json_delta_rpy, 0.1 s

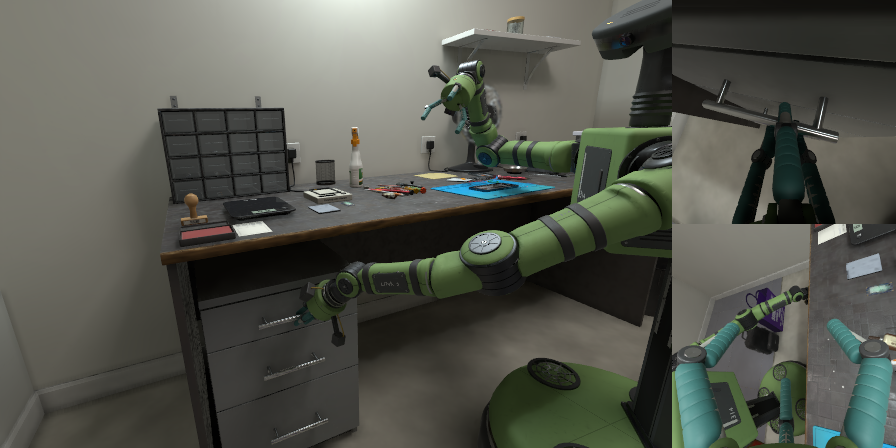R 447 -111 509, 27 79 -55, 94 -34 -3, 102. L 753 184 19, 71 -22 -67, -17 -97 14, 19. Camera 385 865 483, 35 -90 -27, -94 -35 -3

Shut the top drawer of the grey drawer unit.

{"left": {"grip": 0.43}}
